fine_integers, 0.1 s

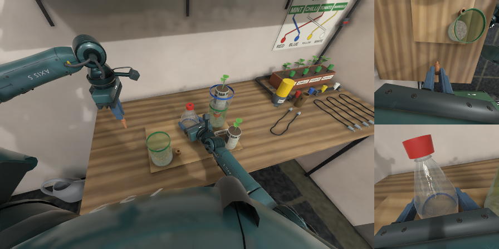R 582 133 801, 71 66 -26, 68 -73 1, 85. L 399 336 972, 0 0 -100, -93 -36 0, 12. Base. Head 14 48. Camera 105 20 1325, 65 17 -75, 25 -97 0
58246,13295,80150,-20444,-8098,-15644,8485,39876,33578,97231,25850,-17812,27,1185,0,0,0,2526,8415

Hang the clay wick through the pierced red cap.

58129,13361,82046,-20359,-8274,-15712,8253,39876,33571,97221,25860,-17808,13,950,1,-1,0,2522,8412
